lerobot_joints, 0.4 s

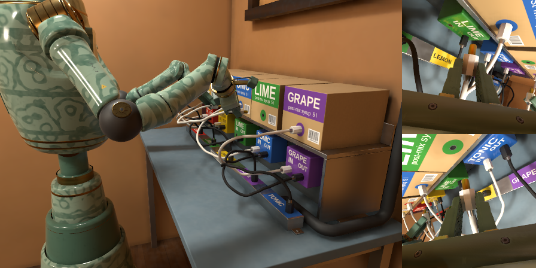R joints 28 40 -19 105 83 -77 69, 542 -231 1065, 56 50 -66, -13 -74 -66, 20. L joints 26 -3 -14 99 50 -93 67, 556 47 1034, 56 -49 -67, 13 -74 66, 20. Torso joints 438. Base. Camera 154 -1053 1253, 29 91 -28, 95 -31 -1
{"right_j1.pos": 28.4, "right_j2.pos": 40.0, "right_j3.pos": -19.0, "right_j4.pos": 105.2, "right_j5.pos": 82.5, "right_j6.pos": -77.5, "right_j7.pos": 68.7, "right_grip.pos": 18, "left_j1.pos": 26.4, "left_j2.pos": -2.9, "left_j3.pos": -14.1, "left_j4.pos": 99.1, "left_j5.pos": 50.2, "left_j6.pos": -92.7, "left_j7.pos": 67.5, "left_grip.pos": 18, "t1.pos": 437.9, "forward.pos": 0.0, "left.pos": 0.0, "turn_left.pos": 0.0}

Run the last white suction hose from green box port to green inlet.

{"right_j1.pos": 35.0, "right_j2.pos": 34.4, "right_j3.pos": -20.7, "right_j4.pos": 91.2, "right_j5.pos": 87.2, "right_j6.pos": -75.2, "right_j7.pos": 54.3, "right_grip.pos": 0, "left_j1.pos": 31.4, "left_j2.pos": -2.2, "left_j3.pos": -14.7, "left_j4.pos": 77.5, "left_j5.pos": 52.5, "left_j6.pos": -72.0, "left_j7.pos": 47.0, "left_grip.pos": 0, "t1.pos": 437.9, "forward.pos": 0.0, "left.pos": 0.1, "turn_left.pos": 0.0}
